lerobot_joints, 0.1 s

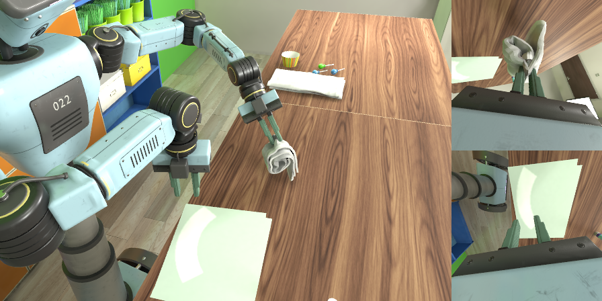R joints 90 14 -83 97 -88 93 -31, 402 17 170, -2 7 -100, 91 41 1, 30. L joints 67 81 -77 116 75 -36 -26, 487 329 130, 64 -36 -68, 74 51 43, 11. Torso joints 339. Camera 757 -472 718, -37 71 -60, 89 45 -2
{"right_j1.pos": 89.8, "right_j2.pos": 13.8, "right_j3.pos": -82.7, "right_j4.pos": 96.6, "right_j5.pos": -87.8, "right_j6.pos": 93.3, "right_j7.pos": -31.4, "right_grip.pos": 27, "left_j1.pos": 66.7, "left_j2.pos": 80.7, "left_j3.pos": -76.8, "left_j4.pos": 116.0, "left_j5.pos": 75.2, "left_j6.pos": -35.8, "left_j7.pos": -25.8, "left_grip.pos": 10, "t1.pos": 339.1}

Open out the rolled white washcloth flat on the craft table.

{"right_j1.pos": 89.2, "right_j2.pos": 15.2, "right_j3.pos": -82.5, "right_j4.pos": 98.3, "right_j5.pos": -87.9, "right_j6.pos": 92.5, "right_j7.pos": -25.6, "right_grip.pos": 27, "left_j1.pos": 67.5, "left_j2.pos": 77.6, "left_j3.pos": -76.2, "left_j4.pos": 113.4, "left_j5.pos": 85.6, "left_j6.pos": -37.9, "left_j7.pos": -40.5, "left_grip.pos": 6, "t1.pos": 339.1}
